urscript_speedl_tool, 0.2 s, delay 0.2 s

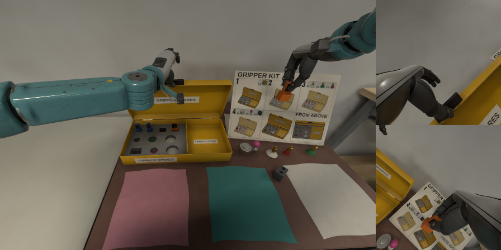R 292 184 390, 1 99 17, 3 -17 98, 10, tips 14 33 124, 19 56 126, 3 58 125. L -47 194 499, 17 62 76, -13 78 -61, 69, tips 15 -5 125, 21 -89 125, 4 -89 126. Base. Head -14 41. Camera 496, 0 66 75, 100 0 0

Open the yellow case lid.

speedl(in_tool([0.000, 0.000, 0.000, 0.00, 0.00, 0.00]), a=5) # right
rq_move(255) # right
set_thumb([0.000, 0.000, 0.000]) # right
set_index([0.000, 0.000, 0.000]) # right
set_middle([0.000, 0.000, 0.000]) # right
speedl(in_tool([-0.030, -0.090, 0.087, 0.00, 0.00, 0.00]), a=5) # left
rq_move(76) # left
set_thumb([0.000, 0.000, 0.000]) # left
set_index([0.000, 0.000, 0.000]) # left
set_middle([0.000, 0.000, 0.000]) # left
set_base([0.000, 0.000, 0.00])
set_head([0.00, 0.00])
